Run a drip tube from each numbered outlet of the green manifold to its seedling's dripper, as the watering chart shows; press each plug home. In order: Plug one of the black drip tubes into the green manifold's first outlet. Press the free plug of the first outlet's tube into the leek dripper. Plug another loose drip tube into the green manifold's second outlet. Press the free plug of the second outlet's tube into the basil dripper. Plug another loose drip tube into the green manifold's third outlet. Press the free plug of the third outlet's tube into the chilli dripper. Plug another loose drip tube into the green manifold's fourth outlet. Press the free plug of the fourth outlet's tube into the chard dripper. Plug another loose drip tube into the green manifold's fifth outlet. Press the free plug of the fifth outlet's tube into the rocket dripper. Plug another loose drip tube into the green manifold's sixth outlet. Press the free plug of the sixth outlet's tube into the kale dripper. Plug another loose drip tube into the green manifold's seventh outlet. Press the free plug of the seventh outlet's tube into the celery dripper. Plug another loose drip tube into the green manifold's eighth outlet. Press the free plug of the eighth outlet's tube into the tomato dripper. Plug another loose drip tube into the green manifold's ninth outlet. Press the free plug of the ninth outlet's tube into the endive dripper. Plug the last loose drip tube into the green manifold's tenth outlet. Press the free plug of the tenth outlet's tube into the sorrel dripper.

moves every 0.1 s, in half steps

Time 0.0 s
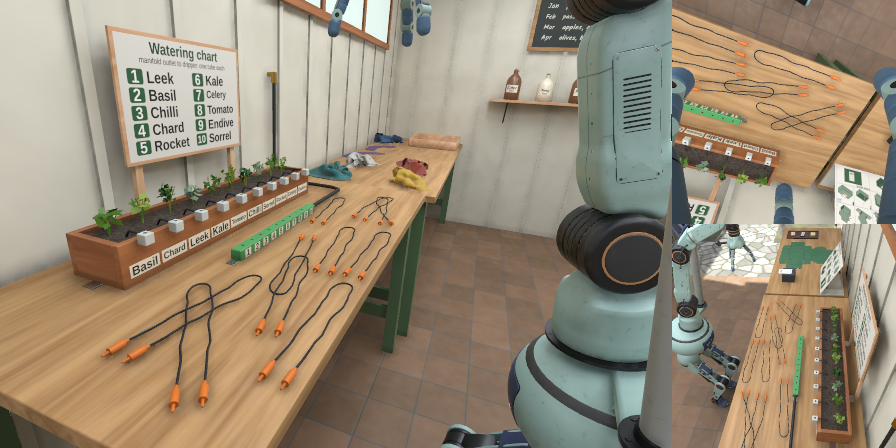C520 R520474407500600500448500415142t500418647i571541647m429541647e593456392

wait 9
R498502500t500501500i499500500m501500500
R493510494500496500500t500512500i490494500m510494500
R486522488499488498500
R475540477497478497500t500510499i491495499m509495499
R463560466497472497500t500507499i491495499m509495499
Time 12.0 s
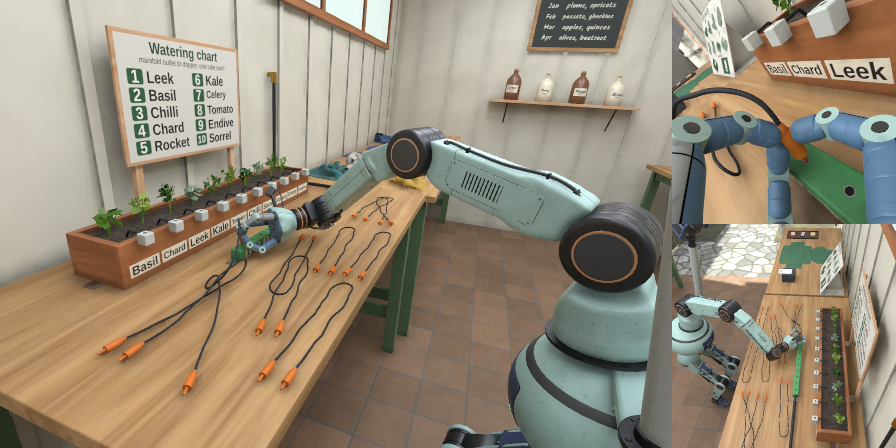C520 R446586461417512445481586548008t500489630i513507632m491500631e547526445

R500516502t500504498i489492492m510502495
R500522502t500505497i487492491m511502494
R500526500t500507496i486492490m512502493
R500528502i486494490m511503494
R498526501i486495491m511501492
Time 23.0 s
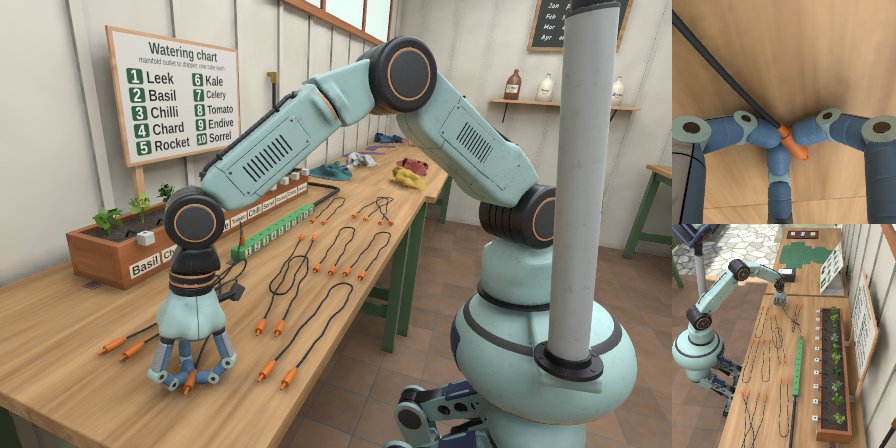C520 R453601356495599486552491415007t500489630i512508631m490500630e523491398

R500472500494510500500
R499444506490520499500t500503498i491494495m508500496
R499420512486532498500
R497402522479546495500
R494390532473558491500
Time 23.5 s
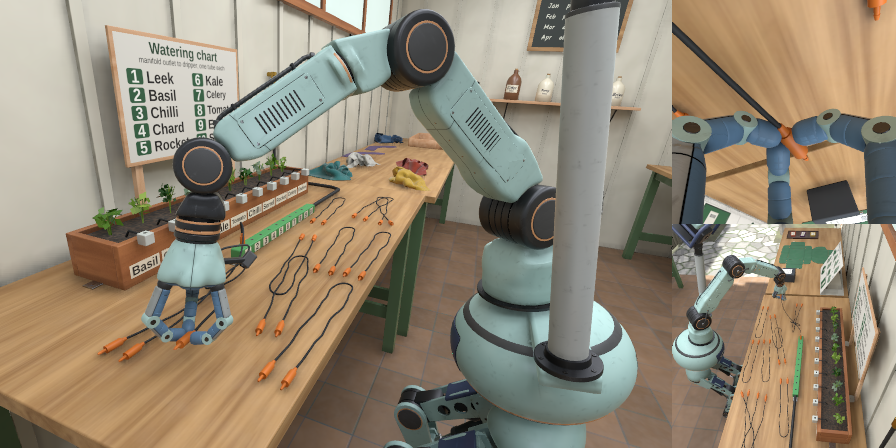C520 R452581359491596474524477406008t500489630i512508632m490500631e529482404

R491398545470562488500t500505498i489493494m510500495
R489410551469564486500t500505497i488492493m511499494
R486422556468566481500t500507496i487491491m512498492
R485436560469564478500i486491491
R483444566469564478500
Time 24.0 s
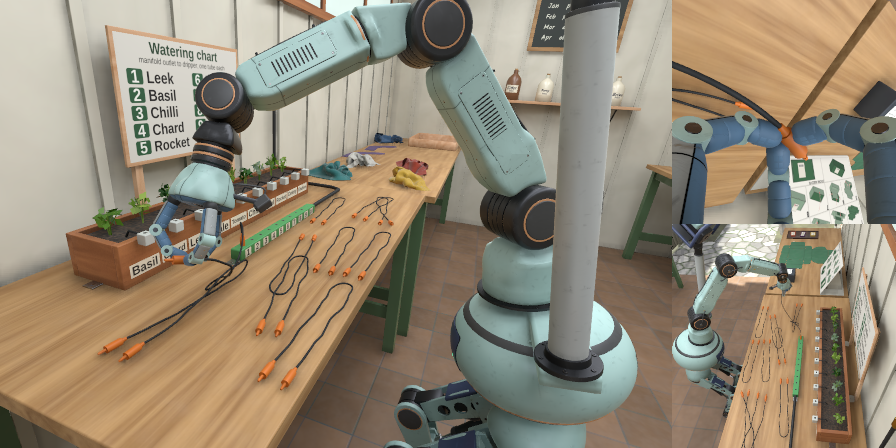C520 R449559373484588455462452421007t500490631i512509632m491500631e539472416

R483452568469564478500m513498492
R484460570467562475500
R484466572465562475500t500507496
R481472574463560474500
R481476576464558472500
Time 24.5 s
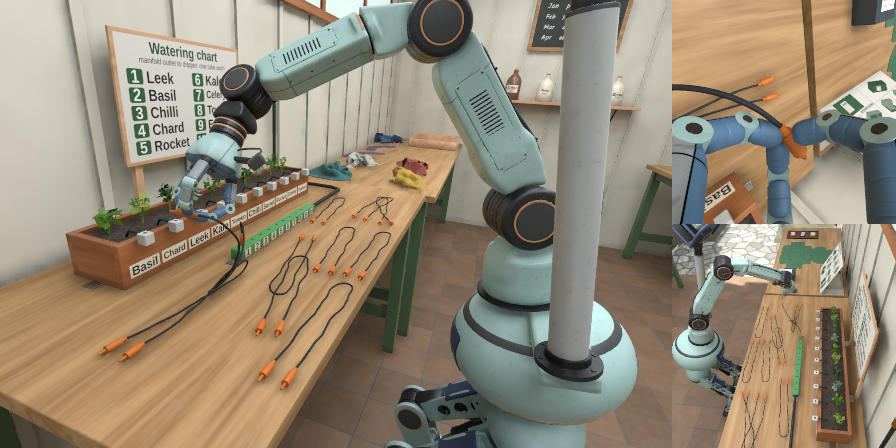C520 R444548392473576441418450473007t500490631i512509632m491500631e543470426

R480480578462558472500
R482484580459558473500
R481488582459556473500
R479490581457554473500
R479492583455554474500
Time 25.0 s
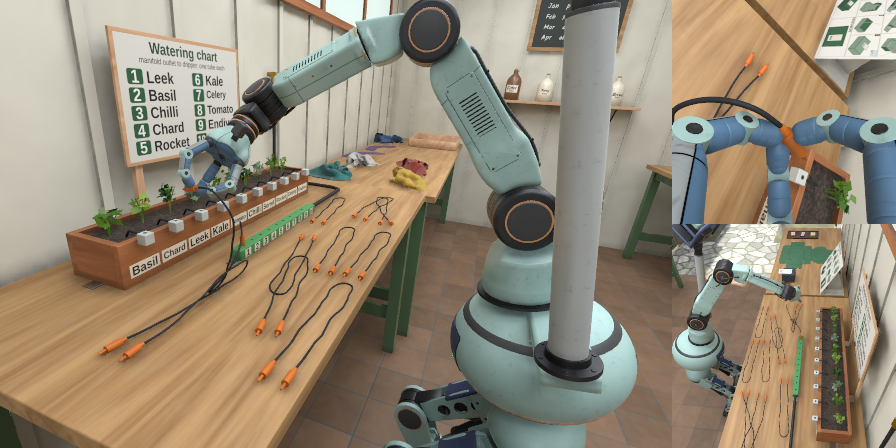C520 R438544414457560433410476536006t500490631i512509632m491500631e543471434

R479494583453552474500
R479496583451550475500
R478500585448550477500
R478502587446548476500
R476506585446544478500
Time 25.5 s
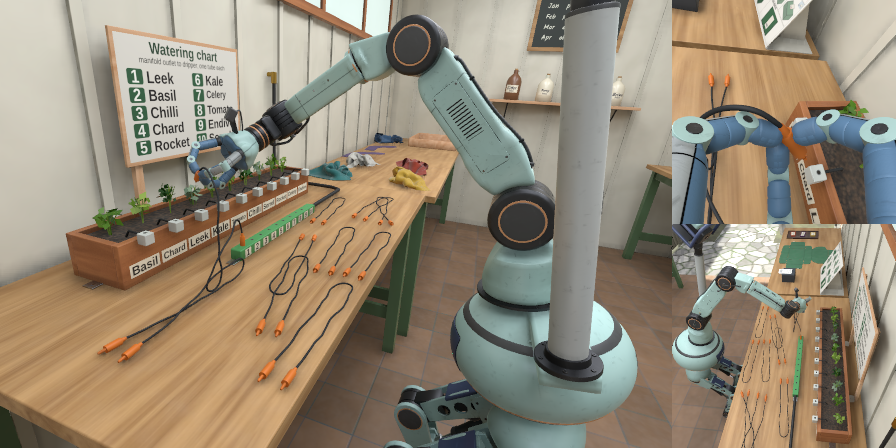C520 R432543438438540432436524573006t500490631i512509632m491500631e540476444

R474512584443542479500
R475518582441542481500
R475528582439540480500
R474540580438536482500
R473554565444528484500
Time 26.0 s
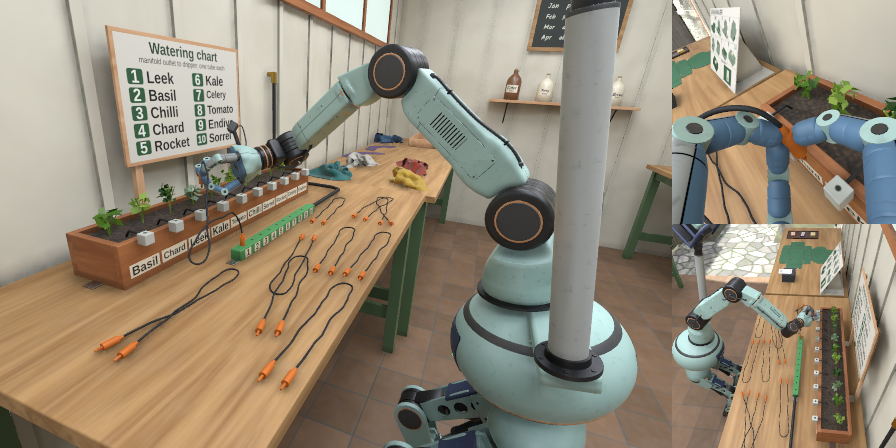C520 R424550460421518441470573562006t500490631i512509632m491500631e534486455

R476564546454522486500
R483556525471514491500
R491538510486506497500
R498516501496502499500t500506496i488491492m511499493
R500506500t500504497i490492493m510500494
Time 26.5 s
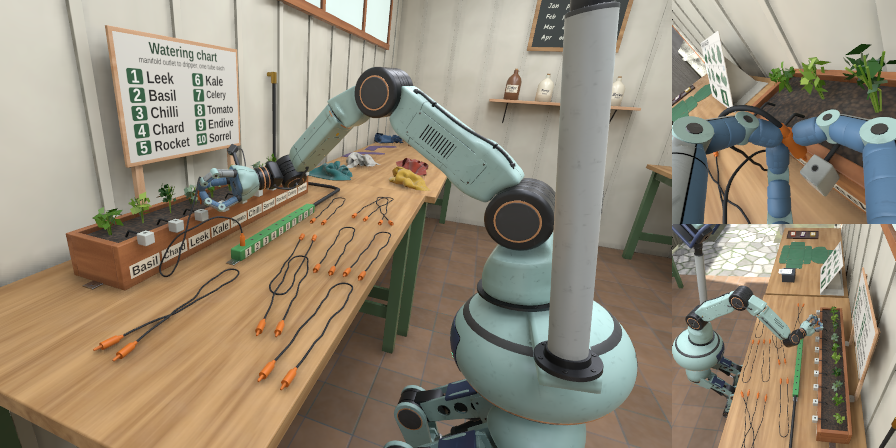C520 R421560465417512445480585549006t500490631i512509632m491500631e528497461

hold
R500500500
hold
hold
R500504502499500498500
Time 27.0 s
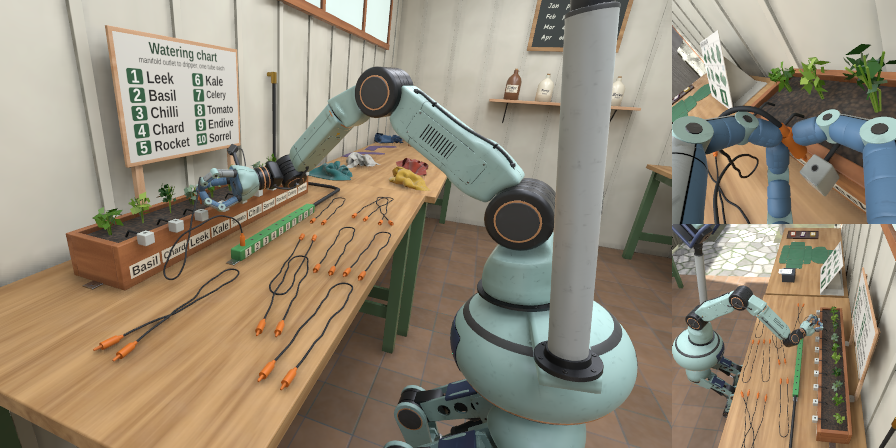C520 R421560465417512445480585549007t500490631i512509632m491500631e528497461

R499508504
R499512506499500498500
R499510504499500496500
R500510502
R499510498
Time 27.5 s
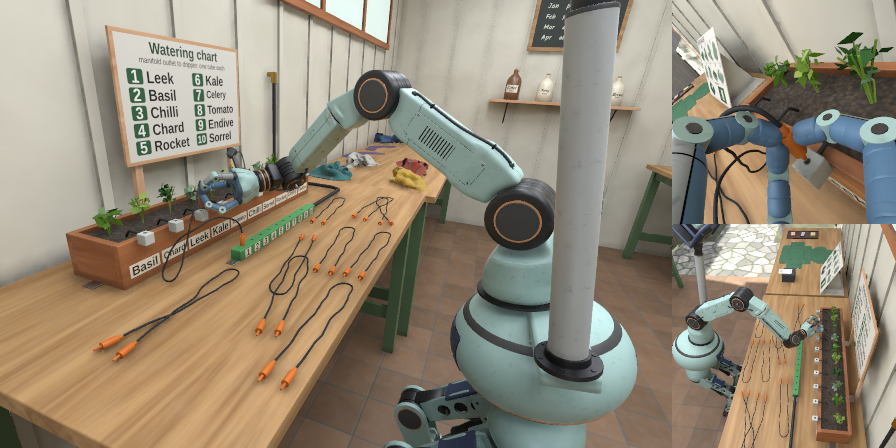C520 R421563466418514445482586548007t500490631i512509632m491500631e528498461

R497510495
R497508495
R499510498
R500514500
R501518502
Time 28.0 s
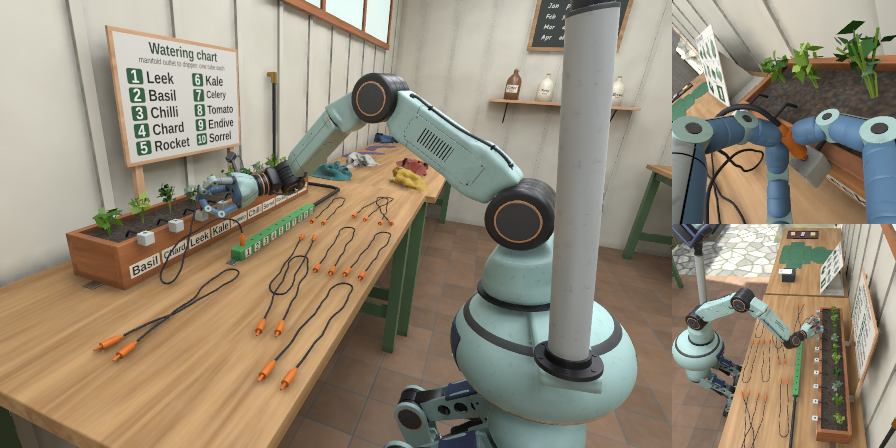C520 R420565465418514445482586548007t500489631i512508632m491499631e527500462

R501524502t500506497i488492493m511500494
R500526500t500507496i487491492m512500493
R500530500t500509494i485491490m513500491
R500528500
Rt500510494i485493490
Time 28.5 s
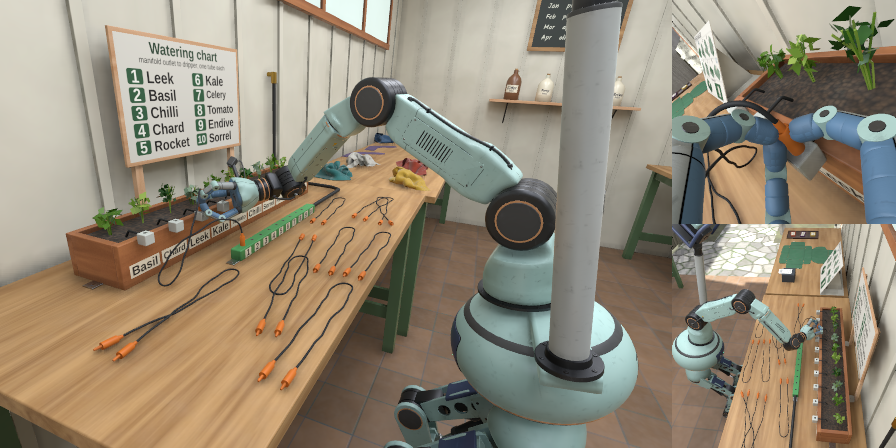C520 R420568465417513445482586548008t500487632i513505632m492497631e526502462

hold
hold
R500512500t500505497i492496496m506500496
R500506500t500499500i499500500m499500500
R500504500t500498500i502501500m498501500
R500500498t500496500i503502500m497503500
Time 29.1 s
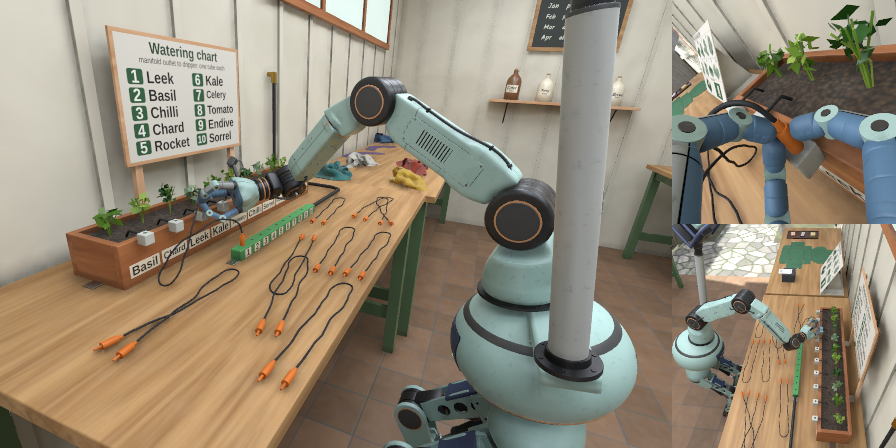C520 R421568466417514445482586548011t500485632i515506633m490497631e526501462

R503494503t500495500i504503500m492508500
R508490508t500495500i503504500m493510501
R517484515t500499500i501502500m495508501
R526478519t500501500i499501500m499505501
R543468527508500500500i498500500
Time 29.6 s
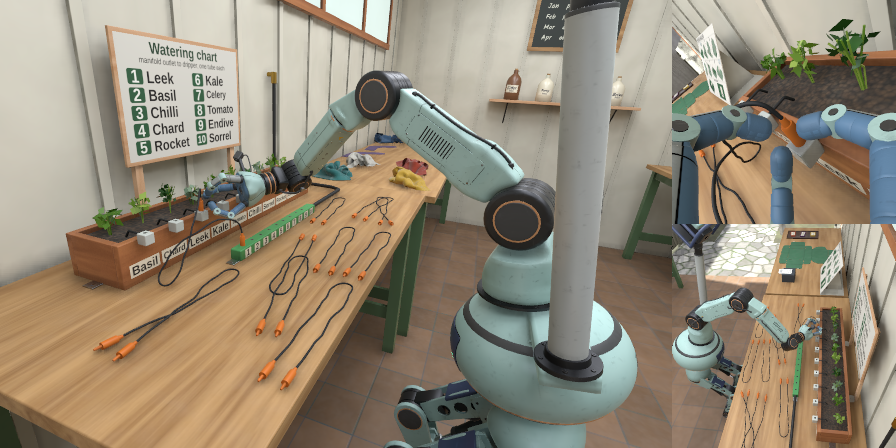C520 R425564469417514445483586549021t500481632i517509633m484507632e529498463

R559460536518500501500m500502500
R568440540537494507500m500501500
R567430538557486512500
R546438516566476515500
R521454489568466515500
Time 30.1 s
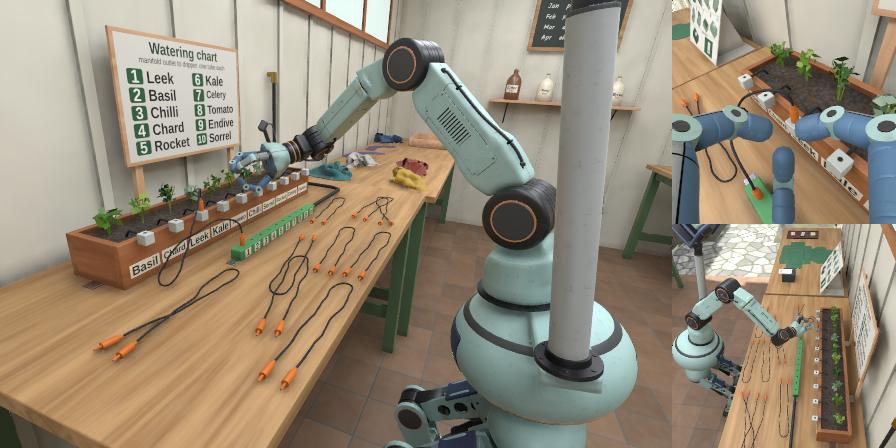C520 R440549476422531446467554578020t500482632i516509633m484509632e542482460

R502476459564456516500
R493492436560450515500
R489502423558446515500
R486508418556444516500
R485512414551444517500
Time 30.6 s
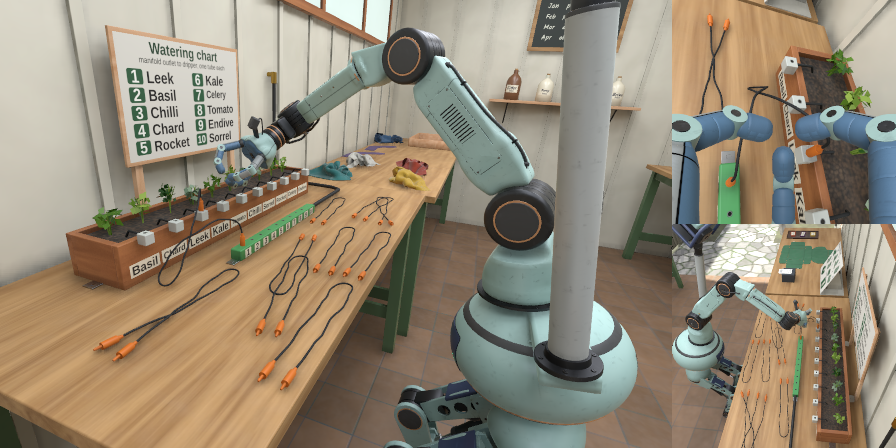C520 R439549457444553437426502567020t500482632i516509633m484509632e540479453

R483514411549442517500
R482516409547440518500
R481520404546438520500
R481522404542436521500
R481522402540436521500
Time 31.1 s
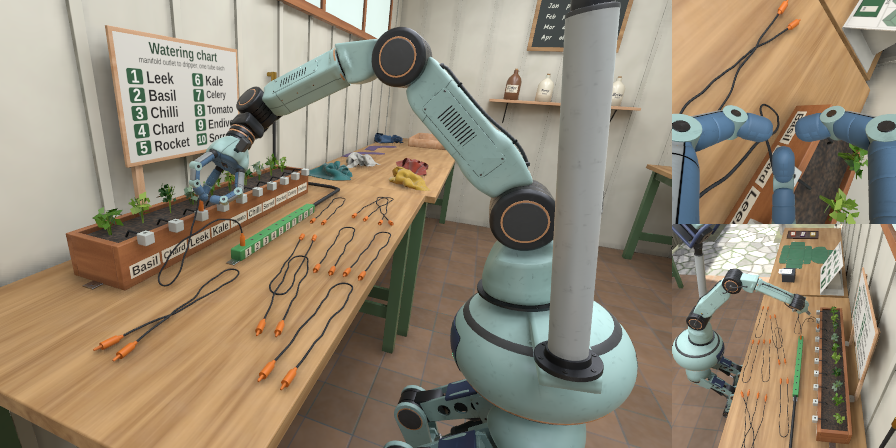C520 R435555432469572438406467509020t500482632i516509633m484509632e533481443

R481524402540436522500
R481524402539436524500
R481526402537434524500
R482528400535432523500
R482532400533432523500
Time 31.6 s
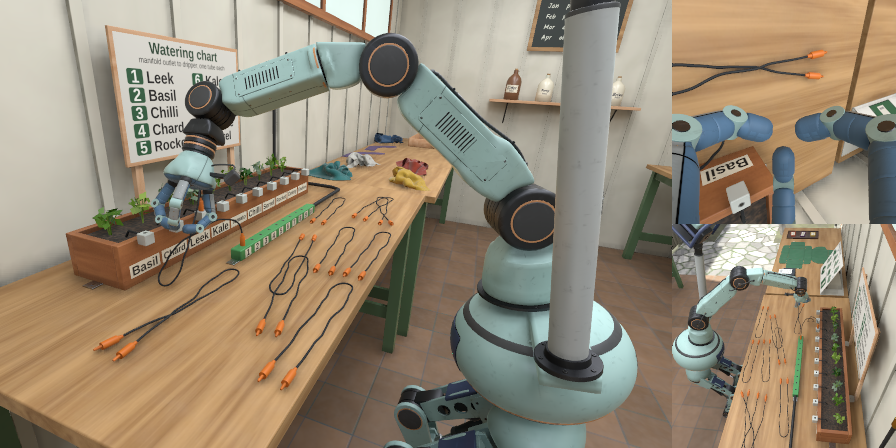C520 R430563405485587453431457442020t500482632i516509633m484509632e525486430

R481534402533434523500
R481540402533432523500
R483546405534432521500
R483554405534432521500
R483562411532432519500
